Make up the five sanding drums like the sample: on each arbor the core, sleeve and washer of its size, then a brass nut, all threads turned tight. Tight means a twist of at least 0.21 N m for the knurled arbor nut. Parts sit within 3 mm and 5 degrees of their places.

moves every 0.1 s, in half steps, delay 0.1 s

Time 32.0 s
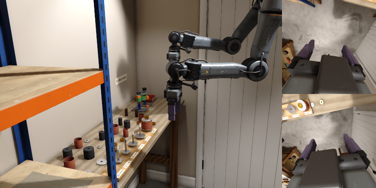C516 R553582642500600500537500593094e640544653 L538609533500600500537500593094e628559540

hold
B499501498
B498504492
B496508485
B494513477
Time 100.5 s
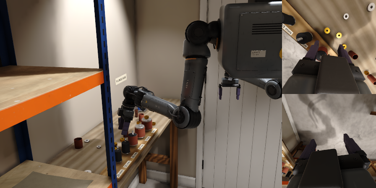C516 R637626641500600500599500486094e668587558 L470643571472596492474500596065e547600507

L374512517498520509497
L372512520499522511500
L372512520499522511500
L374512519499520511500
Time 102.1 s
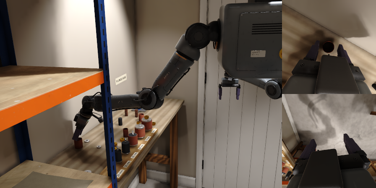C516 R637626641500600500599500486094e668587558 L409654580457590503506500600062e512588535

L502544499
L500524500
hold
hold
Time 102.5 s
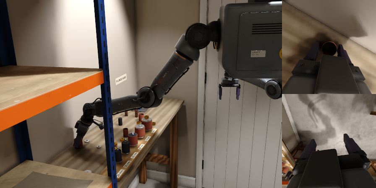C516 R637626641500600500599500486094e668587558 L409662580457590503507500600062e510586537

L500500500500502500474
hold
hold
hold
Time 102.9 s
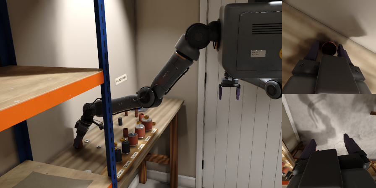C516 R637626641500600500599500486094e668587558 L409662580457590504507500600052e510586537

hold
hold
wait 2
L500474500500498500490
L504450499
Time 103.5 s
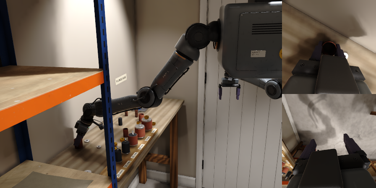C516 R637626641500600500599500486094e668587558 L409662580457590504507500600044e510586537

L516450491500496500500
L534462481498492501500
L566466468498490501500
L591464456500488500500
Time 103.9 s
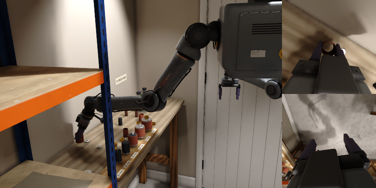C516 R637626641500600500599500486094e668587558 L413651578456590502504500600044e516591532

L603462448500486500500
L605460446500484500500
L605460446499484498500
L607462447499484498500
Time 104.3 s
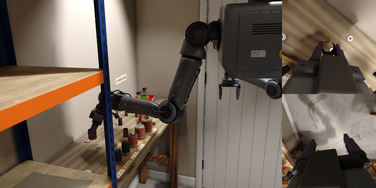C516 R637626641500600500599500486094e668587559 L438641565456590497492499600044e538600513

L607462447500486500500
L607462447500486500500
L605470448498486499500
L600480451498486499500e539464409
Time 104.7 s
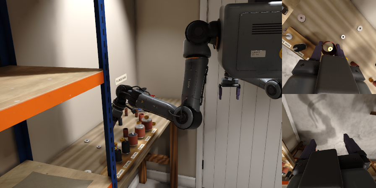C516 R637626641500600500599500486094e668587559 L459633555456590493482499598044e548598498

L575500463499490498500e534468433
L548520477501494498500e520476456
L522538491e507486475
L507544496e500494487
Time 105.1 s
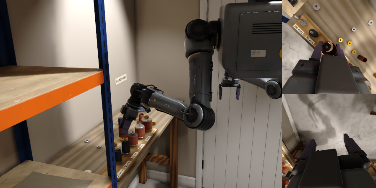C516 R637626641500600500599500486094e668587558 L476633547458590489475500597044e555591482

L500528500e499500496
Le501500498
L500502500500500500500
hold
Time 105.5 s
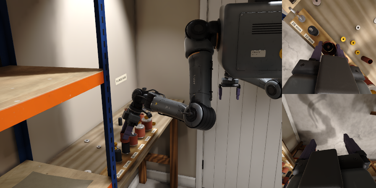C516 R637626641500600500599500486094e668587558 L477639547458590489475500597044e554590481

hold
L501506502
L501512502
L501512502
